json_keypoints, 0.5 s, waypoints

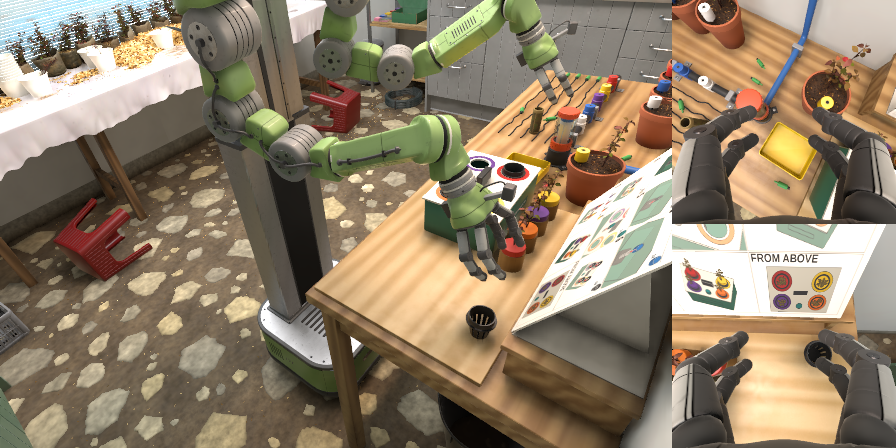R 643 -120 156, 57 3 -82, 5 -100 0, 78, tips 19 -47 147, 18 47 147, -18 46 146, -18 -48 146. L 548 426 253, 49 24 -84, 44 -90 1, 61, tips 19 39 147, 18 -39 147, -18 -39 147, -18 39 147. Base. Camera 803 -691 707, -55 55 -63, 77 63 -11
{"right": {"points": [574.4, -123.0, 254.5, 640.4, -71.0, 155.9, 644.9, -168.7, 155.8], "thumb": [18.8, -47.1, 146.6], "index": [18.4, 46.7, 146.8], "middle": [-18.4, 46.5, 146.2], "ring": [-18.4, -47.7, 146.5]}, "left": {"points": [489.4, 398.2, 353.4, 566.1, 389.9, 252.9, 530.2, 463.0, 252.4], "thumb": [18.6, 38.9, 146.6], "index": [18.4, -38.5, 146.7], "middle": [-18.4, -38.6, 146.6], "ring": [-18.4, 38.6, 146.6]}, "base": [0.0, 0.0, 0.000]}

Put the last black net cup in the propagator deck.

{"right": {"points": [592.3, -186.5, 215.1, 661.4, -138.4, 116.4, 660.5, -236.6, 116.8], "thumb": [18.8, -47.3, 146.5], "index": [18.4, 47.0, 146.8], "middle": [-18.4, 46.8, 146.2], "ring": [-18.4, -47.4, 146.5]}, "left": {"points": [489.6, 397.7, 353.5, 566.3, 389.5, 252.9, 530.4, 462.5, 252.5], "thumb": [18.6, 38.2, 146.6], "index": [18.4, -38.8, 146.7], "middle": [-18.4, -38.9, 146.6], "ring": [-18.4, 39.5, 146.5]}, "base": [0.1, 0.0, 0.000]}
